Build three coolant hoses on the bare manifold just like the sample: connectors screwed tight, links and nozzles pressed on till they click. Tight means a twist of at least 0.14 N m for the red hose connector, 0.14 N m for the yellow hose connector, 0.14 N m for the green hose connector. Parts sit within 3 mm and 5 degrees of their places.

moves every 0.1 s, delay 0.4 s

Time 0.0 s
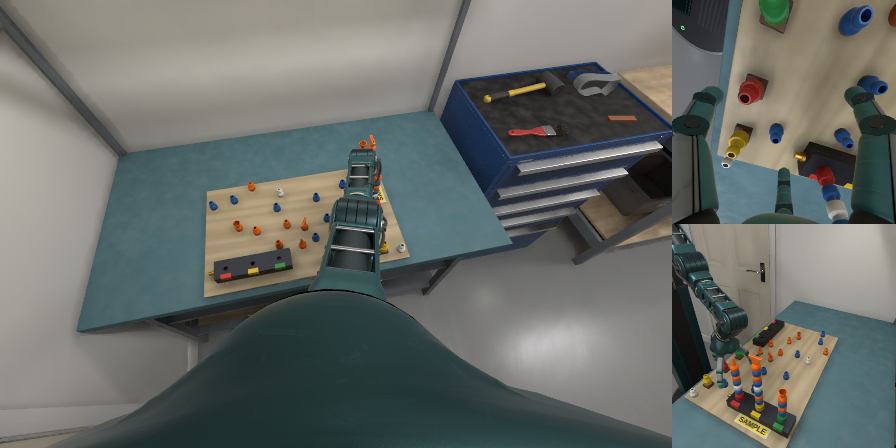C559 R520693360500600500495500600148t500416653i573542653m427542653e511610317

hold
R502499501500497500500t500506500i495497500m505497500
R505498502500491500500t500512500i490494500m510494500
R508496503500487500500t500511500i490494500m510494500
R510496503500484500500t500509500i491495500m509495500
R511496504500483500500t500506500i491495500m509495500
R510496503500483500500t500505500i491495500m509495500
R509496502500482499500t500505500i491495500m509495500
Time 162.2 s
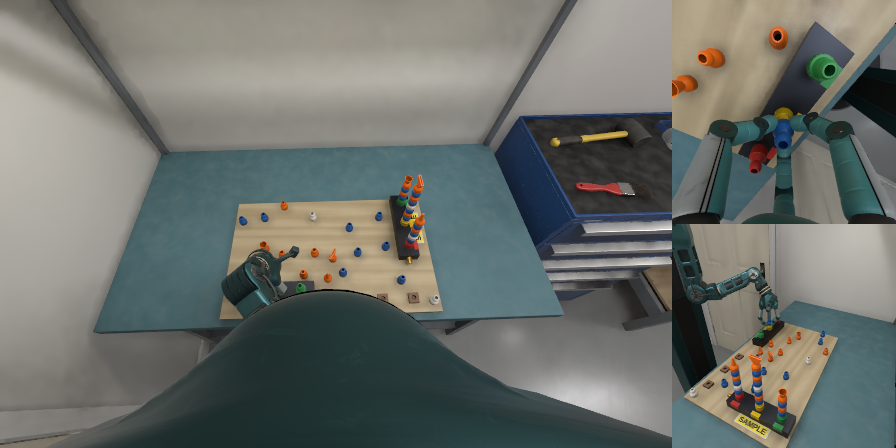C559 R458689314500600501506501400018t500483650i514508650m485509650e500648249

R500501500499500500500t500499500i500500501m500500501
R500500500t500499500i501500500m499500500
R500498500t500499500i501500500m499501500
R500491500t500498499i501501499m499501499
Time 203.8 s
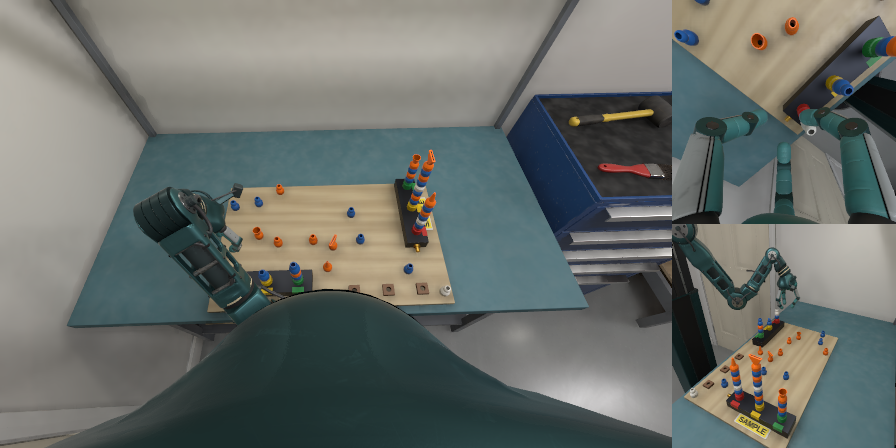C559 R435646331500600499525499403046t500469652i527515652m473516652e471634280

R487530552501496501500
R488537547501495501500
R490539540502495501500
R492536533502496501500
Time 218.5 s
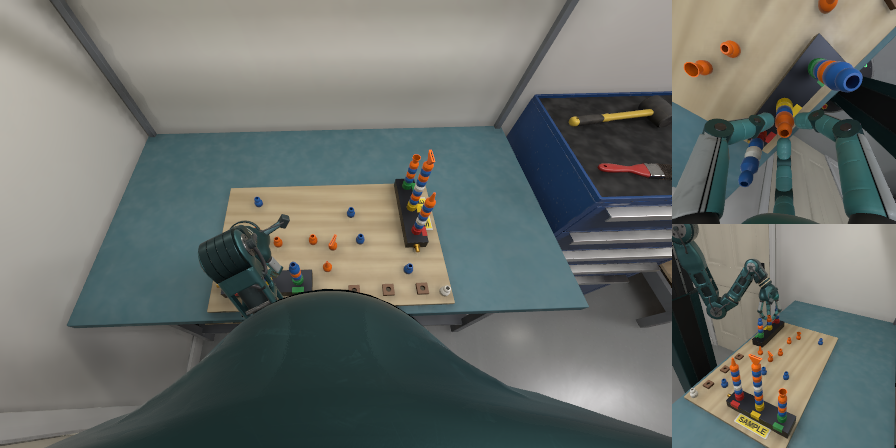C559 R458654314500600500520500402038t500472652i523513651m477513651e489645263

R486501561500511500500
R485510561501510500500i501501501
R484518559501509500500
R483523558501508501500m499500500
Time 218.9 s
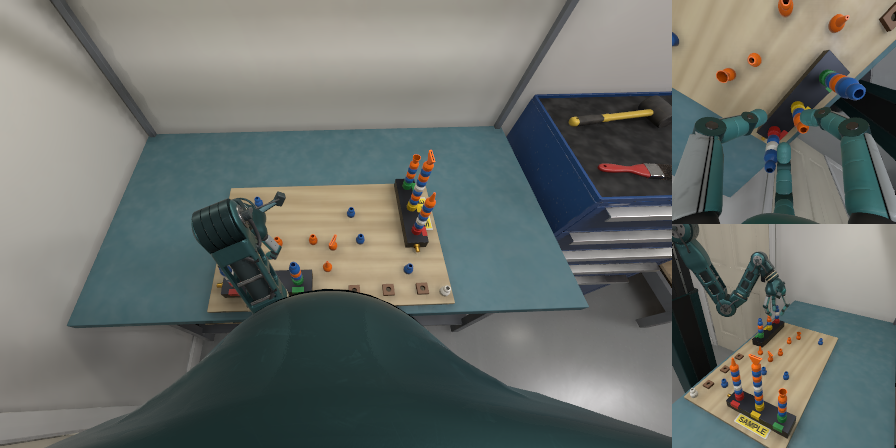C559 R456648327500600500516500401046t500468652i527515652m473516652e482639277

R483528556501508501500
R484532555502507501500
R487532548502506500500
R489530540502506500500
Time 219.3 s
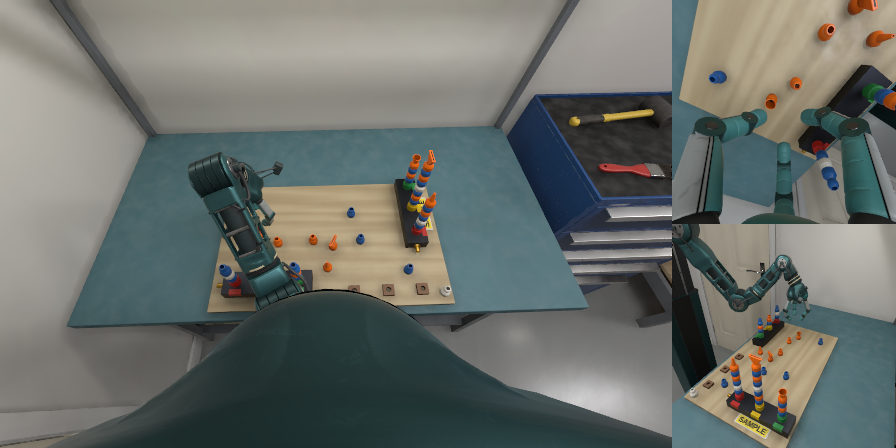C559 R450652352501600499503499400047t500468652i528516653m473516652e477631290

R492523527
R495516516502502501500
R498510507
R499508502
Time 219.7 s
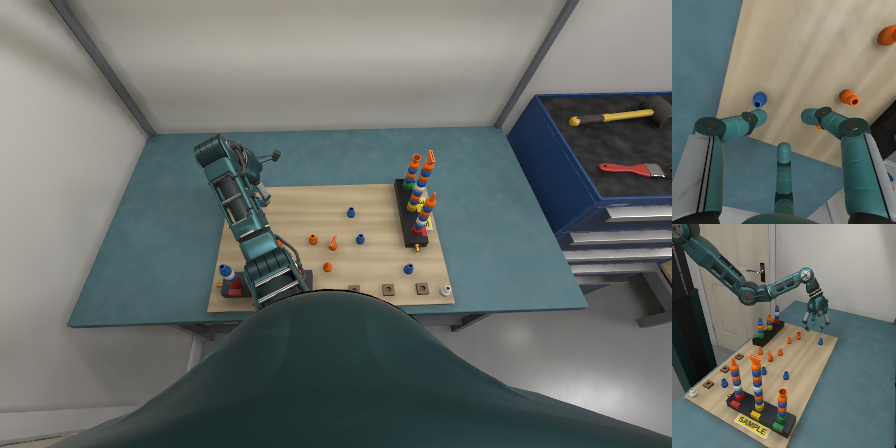C559 R444665373501600498493498400047t500468652i528516653m472516653e472621301

R500506500
hold
hold
hold
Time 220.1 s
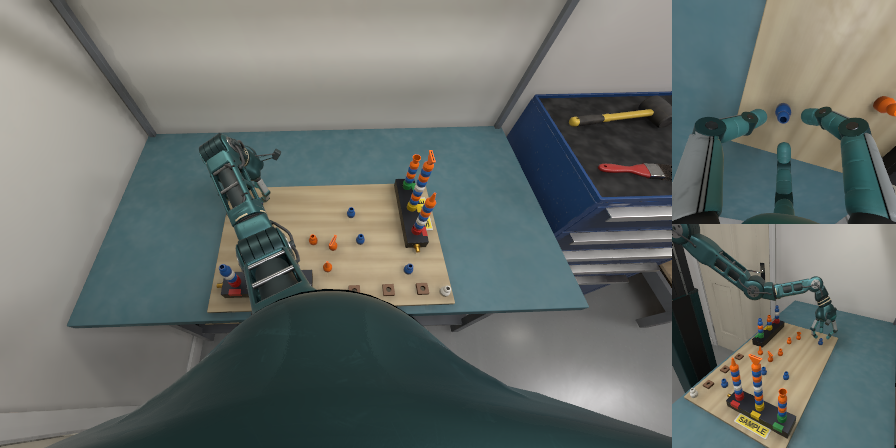C559 R442671379500600500490500400047t500468652i528516653m472516653e471618304

R500515499t500502500i497498500m503499500
R500529500t500508500i492495500m507496500
R500529499t500511500i489494500m511494500
R500516501t500511500i489494500m511494500
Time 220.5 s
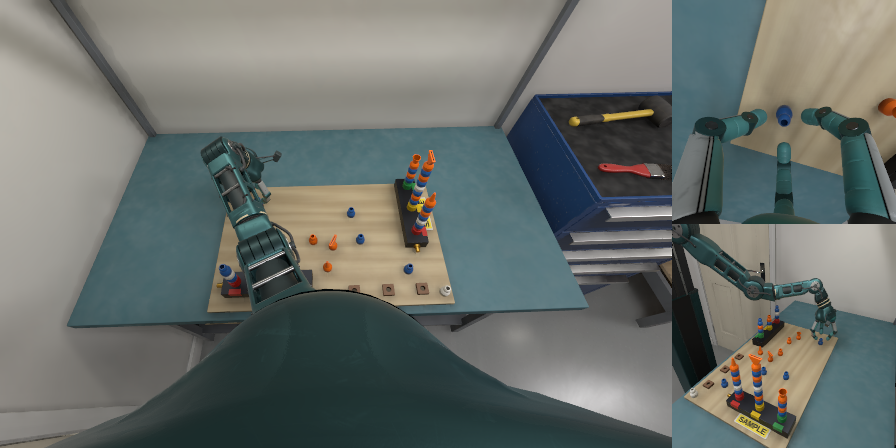C559 R442672379500600500490500400047t500468652i528516653m472516653e471618304

R500507500t500503499i495497498m505497498
R501504499t500513495i483490491m517490491
Rt500523487i471483479m529483480
Rt500530481i464479470m535480471
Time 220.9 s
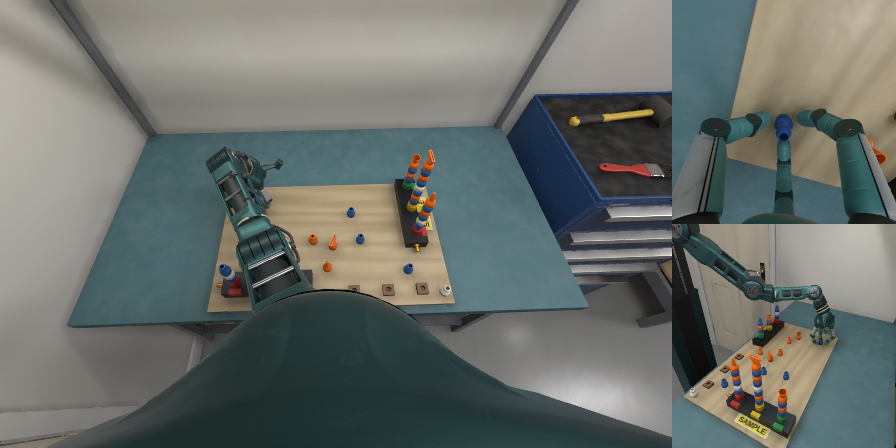C559 R442681379500600500490500400030t500477652i520511653m480512653e471618304

Rt500529482i465480471m534480472
hold
Ri466480472
hold
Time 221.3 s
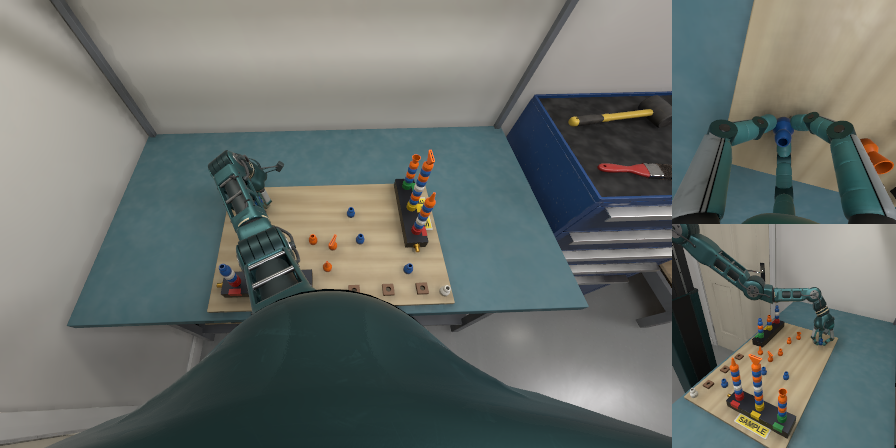C559 R442682380500600500490500400019t500482651i515509651m485509651e471618304

hold
R500500500
R500495500e500494500
R500487500e500486500
R500478500e500479500
R500473499e500477500
R500471499e500477500
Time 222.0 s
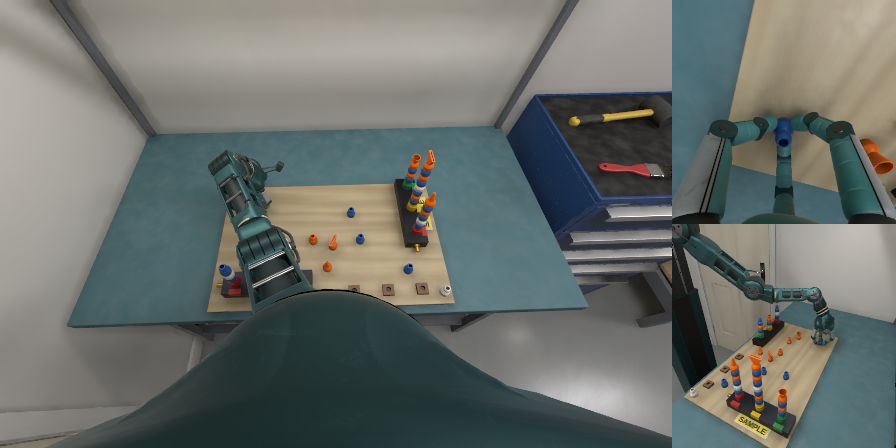C559 R442682379500600500490500400018t500482651i515508651m485509651e471618304

R500474499e500477500
R500476500e500477500
R500478500e500477501
R500478500e500477501
